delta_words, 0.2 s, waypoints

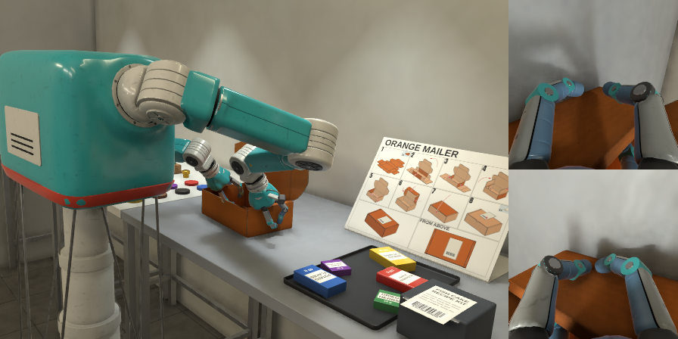R 75 420 1230, 41 87 27, -91 36 19, 11, tips 0 -12 120, 12 0 121, 0 12 120, -12 0 120. L -56 412 1441, 50 75 43, 1 -50 86, 36, tips 0 23 123, 23 0 123, 0 -26 124, -25 0 123. Base. Camera 448, 1 21 98, 100 -4 0

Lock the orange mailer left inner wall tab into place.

R right 2 down 4 cw 3 tipright 2 close 11t500524481i466500468m500468471r534500468 L left 1 down 15 away 1 tipaway 1 ccw 2 close 16t500499500i500500500m500506498r507500498
